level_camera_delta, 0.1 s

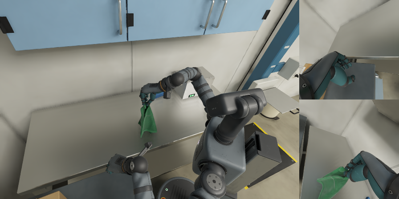R 18 566 579, -16 99 2, -95 -16 28, 0, tips 18 35 125, 21 52 126, 4 49 125, -13 47 122, -27 49 109. L -79 732 302, 0 100 0, 86 1 -51, 30, tips 15 -24 124, 21 -69 125, 4 -70 125, -12 -70 122, -27 -72 109. Camera 860, 5 68 73, 100 -7 0

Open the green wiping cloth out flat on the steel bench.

R476481474501482502500t499519493i498489495m500497498r500501500l500500500 Lt500499500i500500500m500500500r500500500l500501500
